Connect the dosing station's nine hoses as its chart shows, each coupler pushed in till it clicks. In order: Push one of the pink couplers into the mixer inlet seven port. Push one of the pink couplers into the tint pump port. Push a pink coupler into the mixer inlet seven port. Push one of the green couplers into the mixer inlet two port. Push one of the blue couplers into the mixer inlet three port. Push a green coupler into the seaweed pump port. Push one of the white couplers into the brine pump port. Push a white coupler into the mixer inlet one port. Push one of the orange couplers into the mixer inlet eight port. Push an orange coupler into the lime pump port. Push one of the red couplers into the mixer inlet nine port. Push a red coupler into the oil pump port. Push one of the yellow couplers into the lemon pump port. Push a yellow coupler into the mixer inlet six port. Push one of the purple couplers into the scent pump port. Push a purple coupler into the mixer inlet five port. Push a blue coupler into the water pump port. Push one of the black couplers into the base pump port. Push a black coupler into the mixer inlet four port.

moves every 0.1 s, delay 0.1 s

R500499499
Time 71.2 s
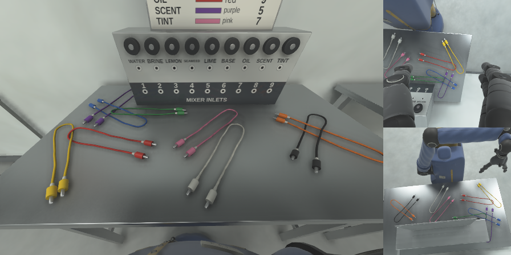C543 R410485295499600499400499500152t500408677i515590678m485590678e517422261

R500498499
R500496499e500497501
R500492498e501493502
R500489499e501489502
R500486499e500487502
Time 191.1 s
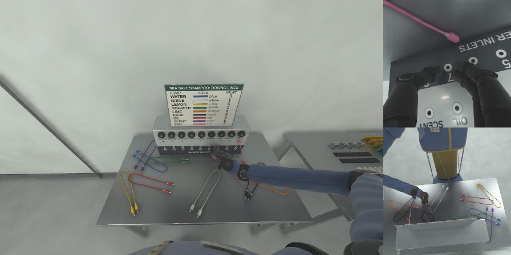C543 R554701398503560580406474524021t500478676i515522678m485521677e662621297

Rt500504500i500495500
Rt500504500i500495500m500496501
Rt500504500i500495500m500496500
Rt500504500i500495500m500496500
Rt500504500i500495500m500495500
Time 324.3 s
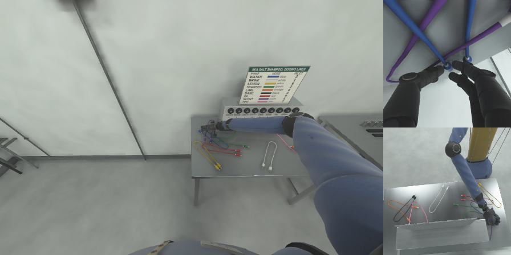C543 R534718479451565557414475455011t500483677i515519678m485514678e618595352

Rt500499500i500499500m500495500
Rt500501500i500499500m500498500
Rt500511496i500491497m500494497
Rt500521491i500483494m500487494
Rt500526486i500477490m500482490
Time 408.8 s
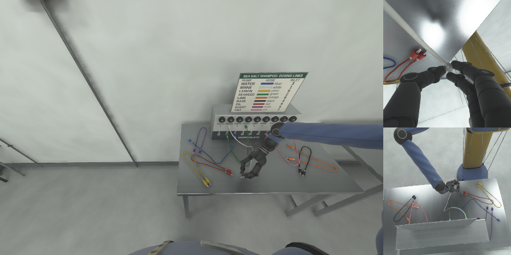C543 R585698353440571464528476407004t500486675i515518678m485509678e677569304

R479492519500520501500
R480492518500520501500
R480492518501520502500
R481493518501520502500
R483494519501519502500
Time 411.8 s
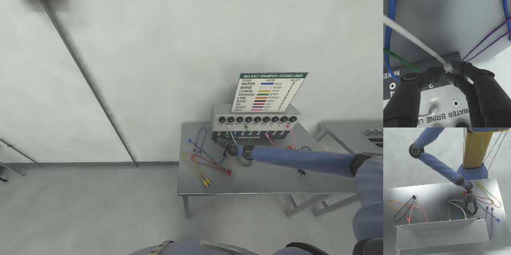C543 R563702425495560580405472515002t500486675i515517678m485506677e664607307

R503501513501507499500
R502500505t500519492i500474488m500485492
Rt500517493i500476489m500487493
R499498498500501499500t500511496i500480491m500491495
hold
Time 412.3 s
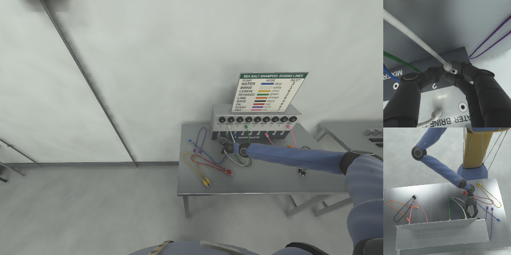C543 R565703430503559581407473523003t500486675i515517678m485506677e660609311

hold
hold
hold
hold
hold
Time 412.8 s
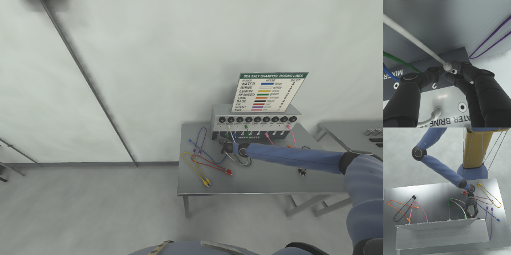C543 R565703430503559581407473524003t500485676i515517678m485506677e659610311

hold
hold
hold
hold
hold
hold
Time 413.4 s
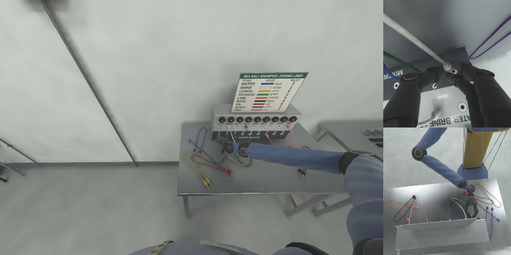C543 R565703430503559581407473524003t500485676i515517678m485506677e659610311

R496492495500498500500t500513495m500492496
R492483491500495500500
R484472494500492500500
R476468501500489500500t500514494i500480491m500491495e504485504
R468482505499487500500e497490510
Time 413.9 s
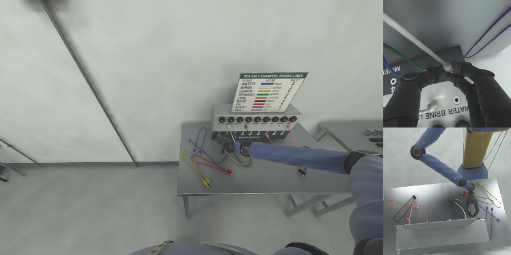C543 R561697428498559581405473517003t500485676i515517678m485506677e662607310

R465503506499487500500t500517492i500478489m500489494e491500512
R469522506499489500500t500516493i500478490m500490495e487510511
R477534505500491500500t500517493e485515509
R481538504500492501500t500519491i500476488m500487493e484517508
R484537505500493501500t500520491i500475488m500486493e483517508
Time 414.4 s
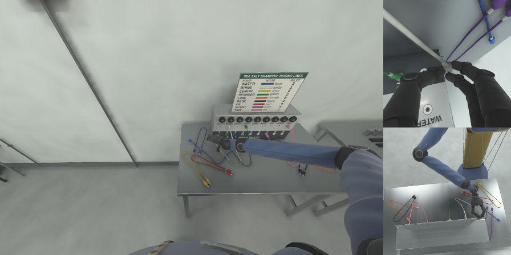C543 R546701432481560578404473497003t500486675i515517677m485506677e656608316

R487532507500494500500e483515508
R490527509500496500500e484513508
R493518508500498500500
R497509505500499500500t500515494i500481492m500490495
R499502502t500505498i500493498m500497498
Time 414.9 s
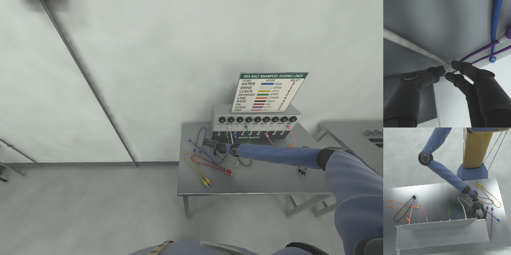C543 R539718436474560576404473488003t500486675i515517677m485506677e648615320

Rt500499500i500501500m500501500
Rt500498500i500502500m500502500
Rt500497500i500503500m500504500
Rt500497500i500504501m500505500
Rt500491500i500510502m500515501
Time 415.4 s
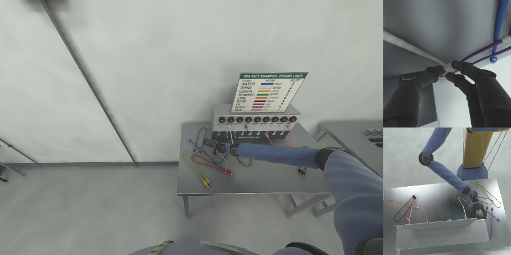C543 R539718437473560575405472488008t500482676i515518676m485508677e648616321

Rt500489501i500512502m500514501
Rt500488501i500512502m500511501
Rt500488502i500502500
Rt500488502i500496499m500503500
R501500497t500489503i500494500
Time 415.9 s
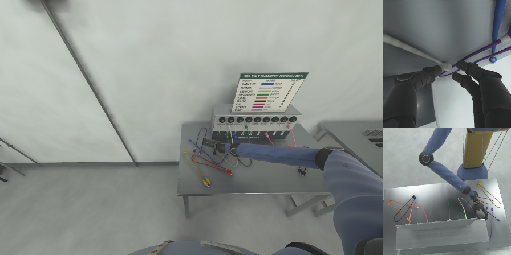C543 R539718437473560576405473488028t500476675i515530679m485523678e648616321

R501499496t500489503i500496500m500501500
R501498495t500491503
R501498495
Rt500495502
hold
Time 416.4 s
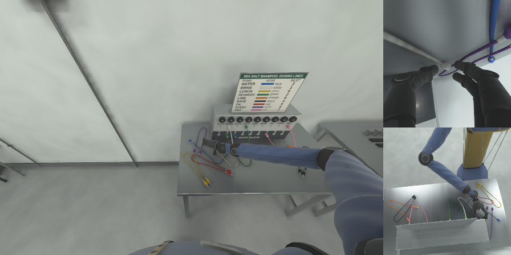C543 R539717436473560576404473488033t500469677i515525678m485524678e648615320

Rt500498501
Rt500499501
R500500498500500500500t500504500i500497500m500498500
R500501499500497500500t500507499
R501502499500495500500t500504499i500498500m500499500
R501503499500493500500t500509497i500494498m500494498
R502504500499491500500t500513496i500489497m500489497
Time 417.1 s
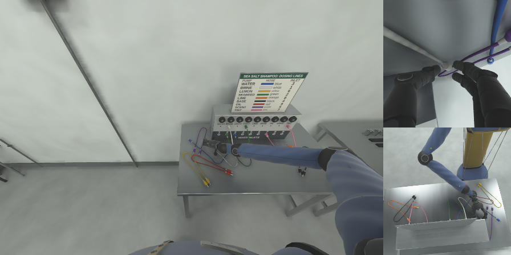C543 R539718436470560574405474483025t500474676i515522678m485523678e649615320

R502505500499491500500t500512496i500490497
R502504499500494500500t500496502i500502501m500504502
R502505499500497500500i500504502
Rt500490504
R501504498t500495502i500504502
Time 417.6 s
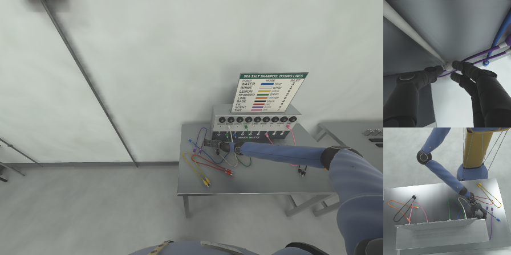C543 R540718437461559571408472473017t500480675i515520677m485520678e651613320

hold
Rt500493502i500505501m500501500
R499504496t500492502m500501500
R499504494499500499500t500499502i500498501m500495500
Rt500502501i500495500
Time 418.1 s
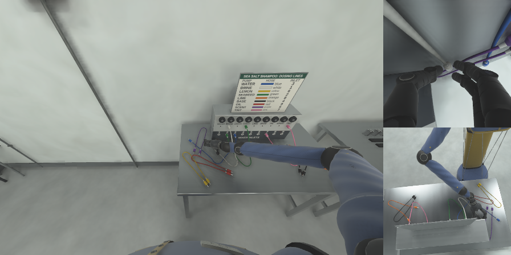C543 R539718436461559571408473472022t500478676i515524678m485522678e651613320

Rt500503501i500494500m500495500
Rt500504500i500493499m500494500
Rt500504500i500493499m500495500
Rt500505500i500493499m500494500
Rt500504500i500493499m500494500
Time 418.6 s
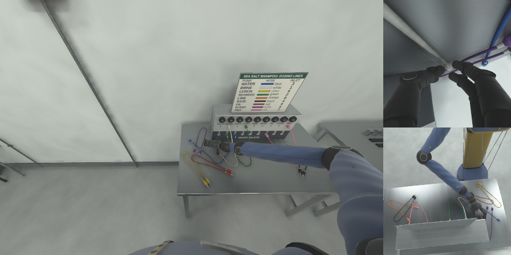C543 R539718436461559570408472473010t500484676i515520679m485514678e651613319

Rt500499500i500497499m500494500
Rt500504498i500494497m500497498
Rt500514494i500486495m500491495
Rt500523489i500478492m500485492
Rt500522488i500475490m500485492
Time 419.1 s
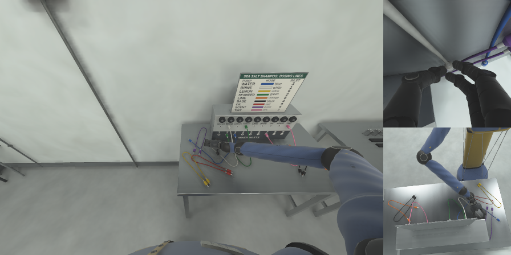C543 R539718436461559570408472473000t500490675i515521679m485504675e651613319

Rt500516491i500477491m500489495
Rt500510496i500481494m500494498
Rt500510495i500478491m500494497
Rt500516492i500474489m500489494
Rt500517491i500473489
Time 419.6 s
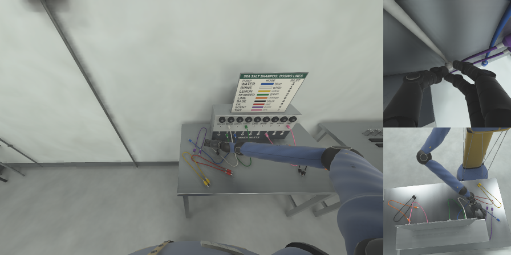C543 R539718436461559570408472473000t500492674i515521679m485502675e651613319

R501500497
R501494497
R500485498t500517491e504490502
R499476499t500515493i500475490m500491496
R499476499t500510496i500479492m500495498
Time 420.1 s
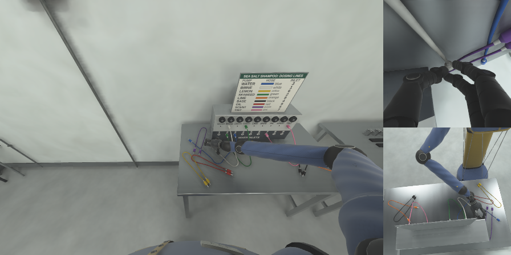C543 R539714435461560570408473473000t500492674i515520679m485502674e652611319

R499482498t500505498i500484494m500499500
R500489499t500505498i500485494
Rm500499500
hold
hold
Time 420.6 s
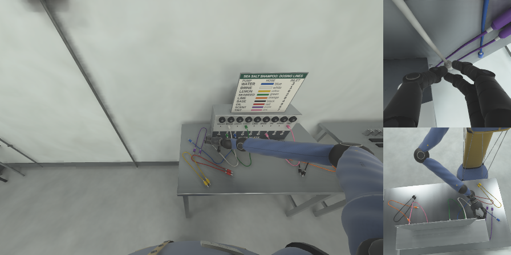C543 R540708435462560570408473473000t500490675i515519679m485502675e655607319

R500488498500502500500
R502476495501504500500
R508464490501507500500e514486492
R514457485500510500500e518482489
R519454482500512500500t500508496i500484494m500497498e520481486
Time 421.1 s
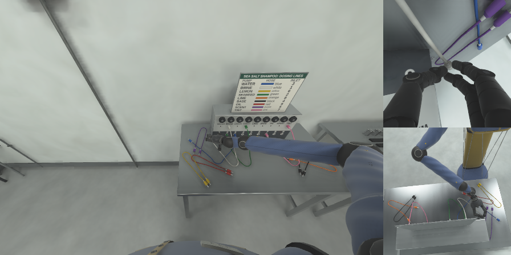C543 R543697432467560573406473480000t500490675i515519679m485502675e658604316

R522458479501512500500t500511495i500482493m500495497e520483483
R526470475501514500500t500514494i500480492m500493497e518489481
R530487472501517500500t500516493i500478491m500492496e515498480
R530510475501517500500t500518491i500476490m500491495e508509483
R526528483501515500500t500520490i500474489m500489494e500516490
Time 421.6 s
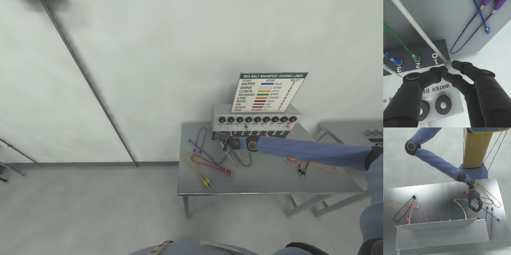C543 R557682420487559580404472505000t500491675i515519679m485501675e668596307

R519535499500512499500
R511533515500510499500i500473488
R505526524501506500500
R500519525501503500500
R499511519
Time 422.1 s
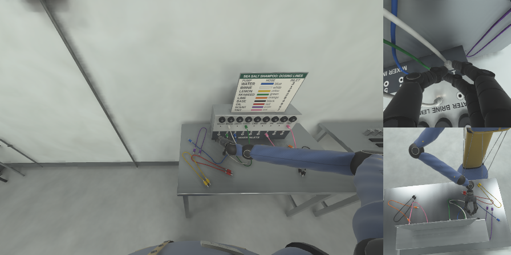C543 R565700426502558581406472522000t500491675i515519679m485500674e662606309

R499506512500501499500
R499502505500501500500
Rt500515493i500477490m500493496
Rt500509496i500481493m500497499
Rt500506498i500484494m500499500
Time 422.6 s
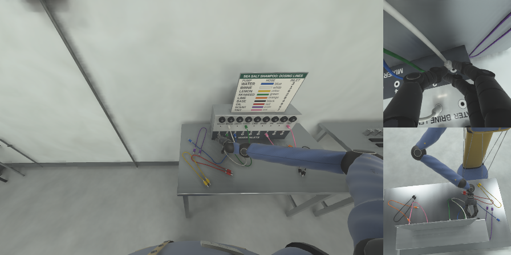C543 R565702430503558581407472523000t500491675i515519679m485501674e660608311

Rm500499500
hold
hold
hold
hold
R499498501
